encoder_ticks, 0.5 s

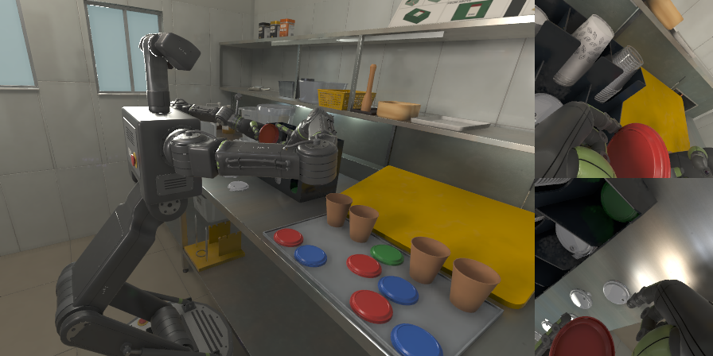R joints 97 52 -84 102 133 -65 120, 440 -58 260, -19 98 -5, 13 -3 -99, 72, tips 15 -13 123, 16 104 124, 6 44 71, -10 41 60, -22 41 55. L joints 92 58 -87 129 54 -26 136, 438 16 266, -3 -98 -19, -97 -1 24, 65, tips 15 8 124, 15 -100 126, 6 -45 67, -10 -41 59, -21 -40 54. Torso joints 389. Base. Camera -198 -904 512, 54 76 -36, 83 -55 6
3146,2643,1088,3208,3565,1311,3416,72,15,-13,123,16,104,124,6,44,71,-10,41,60,-22,41,55,3089,2711,1053,3519,2659,1754,3596,65,15,8,124,15,-100,126,6,-45,67,-10,-41,59,-21,-40,54,389,0,0,2048

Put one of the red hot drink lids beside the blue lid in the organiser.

3156,2579,1098,2966,3514,1106,3123,72,15,-13,122,16,105,123,6,44,74,-10,41,64,-22,40,58,3322,2697,953,3416,3124,1693,3077,50,15,3,126,15,-96,127,6,-44,67,-10,-41,59,-21,-40,54,391,0,0,2048
